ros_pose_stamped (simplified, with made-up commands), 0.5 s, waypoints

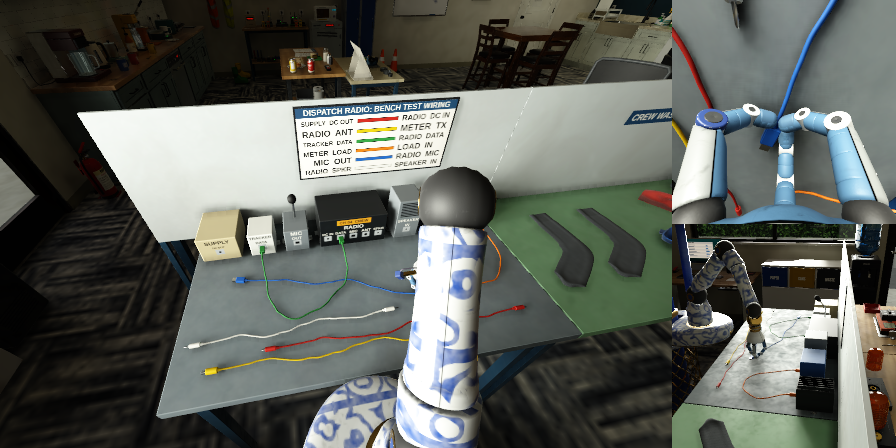R 446 -204 5, 1 0 -100, 88 -47 1, 4, tips 0 -17 132, 4 0 131, -5 6 133. Base. Head -10 42. Camera 23 136 721, 73 -13 -67, -17 -99 0
pose: {position: {x: 0.4461, y: -0.2038, z: 0.0046}, orientation: {x: 0.858, y: 0.514, z: 0.003, w: 0.002}}
gripper: {position: 0.0037}
thumb: {thumb_x: 0.0000, thumb_y: -0.0171, thumb_z: 0.1323}
index: {index_x: 0.0042, index_y: -0.0001, index_z: 0.1311}
middle: {middle_x: -0.0055, middle_y: 0.0063, middle_z: 0.1328}
base: {forward: 0.0000, left: 0.0000, turn_left: 0.000}
head: {pan: -0.173, tilt: 0.734}

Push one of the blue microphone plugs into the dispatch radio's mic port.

pose: {position: {x: 0.4664, y: -0.1823, z: 0.0699}, orientation: {x: 0.787, y: 0.616, z: -0.006, w: 0.028}}
gripper: {position: 0.0000}
thumb: {thumb_x: 0.0000, thumb_y: -0.0091, thumb_z: 0.1283}
index: {index_x: -0.0048, index_y: -0.0031, index_z: 0.1251}
middle: {middle_x: 0.0046, middle_y: -0.0027, middle_z: 0.1248}
base: {forward: 0.0001, left: 0.0000, turn_left: 0.000}
